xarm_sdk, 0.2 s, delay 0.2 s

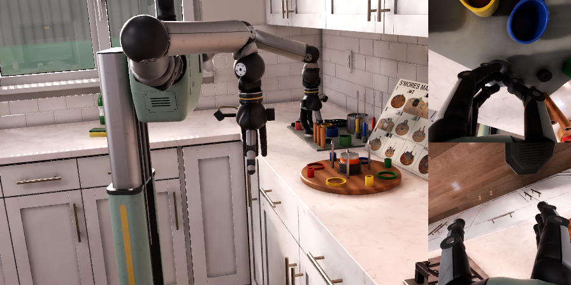R 339 -357 193, 0 0 -100, 0 100 0, 126, tips 0 -75 145, 23 74 147, 0 74 147, -23 74 147. L 514 523 52, -1 0 -100, 67 -74 0, 11, tips 0 13 144, 23 -6 145, 0 -16 147, -23 -5 145. Base. Camera 448 -1605 573, -16 95 -26, 99 15 -7
right.set_servo_cartesian([338.9, -357.3, 192.5, -179.9, -0.2, 179.9])
right.set_gripper_position(850)
right.move_thumb(0.0, -75.3, 145.1)
right.move_index(23.0, 73.7, 146.7)
right.move_middle(0.0, 73.7, 146.7)
right.move_ring(-23.0, 73.7, 146.7)
left.set_servo_cartesian([514.2, 522.5, 51.8, -179.8, 0.3, 42.3])
left.set_gripper_position(76)
left.move_thumb(0.0, 12.6, 144.0)
left.move_index(23.0, -5.6, 145.4)
left.move_middle(0.0, -16.4, 146.9)
left.move_ring(-23.0, -5.0, 145.0)
base.move(0.0, 0.0, 0.0)

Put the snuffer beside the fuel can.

right.set_servo_cartesian([337.6, -356.9, 193.1, -179.9, -0.2, 179.9])
right.move_index(23.0, 73.6, 146.8)
right.move_middle(0.0, 73.6, 146.8)
right.move_ring(-23.0, 73.6, 146.8)
left.set_servo_cartesian([511.8, 490.4, 139.0, -180.0, 0.6, 34.1])
left.set_gripper_position(0)
left.move_thumb(0.0, 7.6, 141.9)
left.move_index(23.0, -5.5, 145.4)
left.move_middle(0.0, -10.8, 145.1)
left.move_ring(-23.0, -4.9, 145.2)
